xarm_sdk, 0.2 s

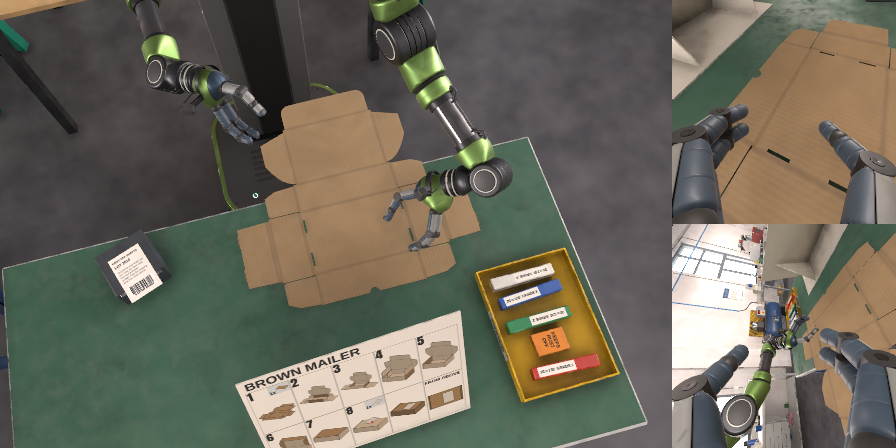R 377 -52 1064, 77 59 -23, -2 -35 -94, 79, tips 0 -49 146, 12 47 147, -12 47 147. L 605 210 849, 36 -71 -61, -92 -38 -10, 78, tips 0 48 146, 12 -47 147, -12 -47 147. Base. Camera 1084 -5 2210, -36 5 -93, 24 97 -4
right.set_servo_cartesian([376.6, -52.0, 1064.4, -104.0, -14.8, -49.2])
right.set_gripper_position(531)
right.move_thumb(0.0, -48.8, 145.7)
right.move_index(11.5, 47.0, 146.7)
right.move_middle(-11.5, 47.0, 146.7)
left.set_servo_cartesian([604.6, 210.2, 849.5, -170.7, -51.9, -74.8])
left.set_gripper_position(525)
left.move_thumb(0.0, 48.2, 145.8)
left.move_index(11.5, -46.9, 147.0)
left.move_middle(-11.5, -46.9, 147.0)
base.move(0.0, 0.0, 0.0)

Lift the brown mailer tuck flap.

right.set_servo_cartesian([318.3, -27.4, 1002.2, -106.3, -18.1, -34.8])
right.set_gripper_position(534)
right.move_thumb(0.0, -49.0, 145.7)
right.move_index(11.5, 47.3, 146.7)
right.move_middle(-11.5, 47.3, 146.7)
left.set_servo_cartesian([602.2, 207.4, 848.9, -171.8, -53.1, -73.9])
left.set_gripper_position(528)
left.move_thumb(0.0, 48.4, 145.8)
left.move_index(11.5, -47.2, 147.0)
left.move_middle(-11.5, -47.2, 147.0)
base.move(-0.1, -0.1, 0.0)
